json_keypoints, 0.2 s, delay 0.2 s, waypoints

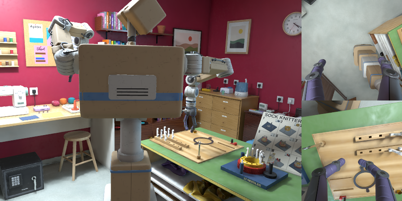R 327 -378 922, 1 0 -100, 94 35 1, 32, tips 0 -25 146, 0 24 146. L 454 279 1206, 0 0 -100, 0 -100 0, 126, tips 0 75 146, 0 -74 147. Base. Camera -1109 48 1380, 97 -12 -19, -12 -99 2
{"right": {"points": [325.9, -377.9, 1042.1, 302.3, -386.5, 921.9, 350.9, -368.6, 922.3], "thumb": [0.0, -24.5, 145.9], "index": [0.0, 23.8, 146.4]}, "left": {"points": [453.9, 279.0, 1325.7, 453.7, 206.3, 1205.5, 453.7, 352.4, 1205.9], "thumb": [0.0, 74.6, 146.0], "index": [0.0, -74.1, 146.5]}, "base": [0.0, 0.0, 0.000]}

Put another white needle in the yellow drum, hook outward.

{"right": {"points": [368.9, -335.3, 1038.4, 346.7, -344.9, 918.1, 394.2, -324.0, 918.8], "thumb": [0.0, -25.1, 145.8], "index": [0.0, 24.0, 146.4]}, "left": {"points": [453.5, 279.1, 1326.0, 453.3, 206.2, 1205.9, 453.3, 352.3, 1206.0]}, "base": [-0.6, -0.4, 0.000]}
